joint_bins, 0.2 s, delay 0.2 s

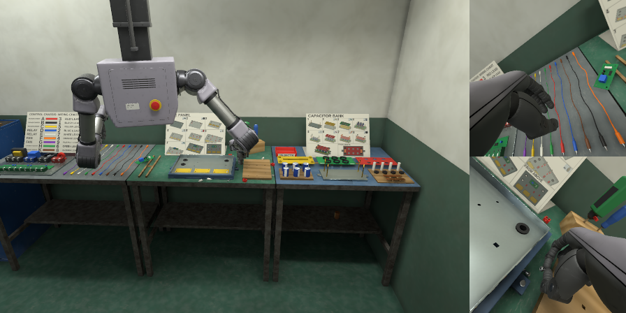R joints -24 39 94 28 -30 14, 361 -497 806, 5 1 -100, 99 -9 5, 0, tips 16 37 108, 21 49 110, 5 44 64, -12 42 57, -28 39 52. L joints 3 12 125 10 -90 6, 460 310 1008, 0 0 -100, -100 0 0, 19, tips 15 -30 124, 22 -63 125, 5 -64 125, -12 -63 122, -32 -65 109. Torso joints 552. Base. Camera -1302 -136 1599, 90 -18 -40, -20 -98 -1

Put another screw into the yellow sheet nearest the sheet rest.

134 134 120 116 122 161 0 128 128 128 128 128 128 128 128 128 128 128 128 128 128 128 127 131 129 130 128 129 49 128 128 128 128 128 128 128 128 128 128 128 128 128 128 128 128 128 128 128
